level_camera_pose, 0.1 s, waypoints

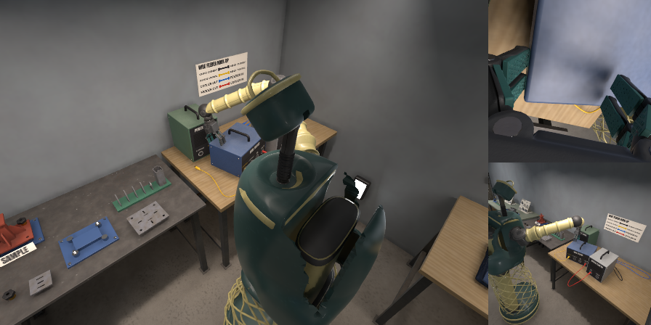R -168 919 1305, 27 96 -10, 80 -28 -53, 97. Base. Camera 1124, 1 64 77, 100 -1 0
R458730576527596490580472447097 B500500500

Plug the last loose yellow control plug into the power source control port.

R462729573530595489582469452090
